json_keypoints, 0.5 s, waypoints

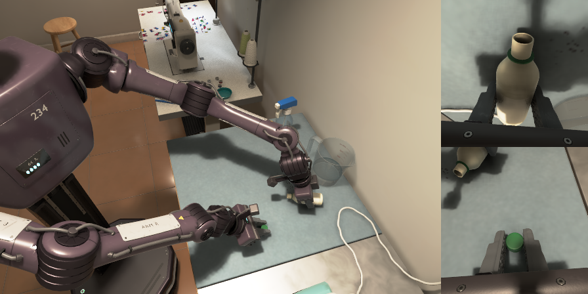R 597 242 26, 52 53 -67, 72 -70 1, 21. L 689 411 25, 39 17 -91, -39 92 1, 38. Camera 668 -144 867, -32 55 -77, 87 49 -1
{"right": {"points": [534.9, 178.1, 106.5, 582.8, 255.8, 25.9, 611.9, 227.4, 26.1]}, "left": {"points": [642.9, 390.1, 134.0, 677.9, 437.6, 25.5, 700.9, 383.9, 25.1]}}

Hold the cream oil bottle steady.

{"right": {"points": [499.9, 122.9, 149.4, 548.9, 201.9, 71.7, 573.7, 179.5, 71.8]}, "left": {"points": [600.9, 343.6, 159.2, 655.0, 383.4, 56.5, 641.5, 335.9, 43.6]}}
